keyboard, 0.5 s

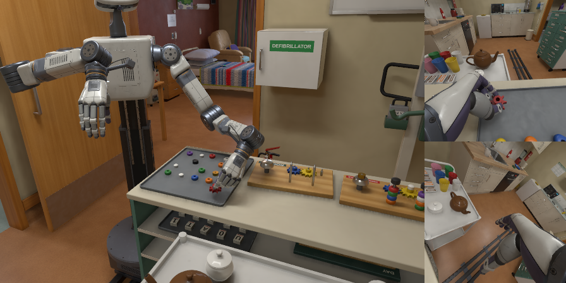R -332 311 874, 0 100 0, 12 0 -99, 96, tips 15 -12 123, 21 106 124, 4 106 125, -13 107 122, -28 104 102. L 3 585 983, -56 82 6, 16 3 99, 7, tips 15 -30 124, 15 -61 125, 7 -44 71, -10 -40 63, -21 -39 57. Base. Camera 640, -1 39 92, 100 2 0

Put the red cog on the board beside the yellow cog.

L> d44 r55 w12 q14 x7 index 0 1 0 middle 0 0 -4 ring 0 0 -4 little 0 -1 -4
